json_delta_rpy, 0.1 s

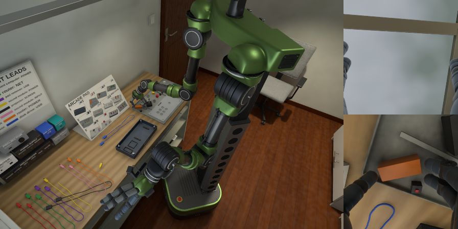R 390 -470 35, 0 0 -100, -97 25 0, 61, tips 0 -39 145, 12 38 147, -12 38 147. L 565 487 505, 87 48 -13, -11 -6 -99, 126, tips 0 75 145, 12 -74 147, -12 -74 147. Base. Camera 484 739 1184, -21 -66 -72, -97 24 7

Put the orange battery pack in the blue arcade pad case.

{"right": {"grip": 0.49}}
